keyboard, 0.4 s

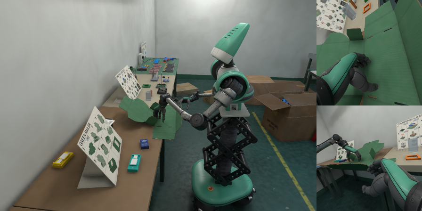R 226 808 1742, -21 45 -87, -92 -39 2, 49, tips 15 15 124, 21 79 126, 4 78 125, -13 79 122, -27 80 109. L 20 798 1497, -2 98 -20, 37 -18 -91, 72, tips 15 -4 124, 24 -92 125, 4 -90 125, -13 -90 122, -28 -92 108. Base. Camera 824, 0 41 91, 100 0 0

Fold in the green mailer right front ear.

R> x1 L> d19 r9 w10 i2 q19 j1 z5 index -4 6 1
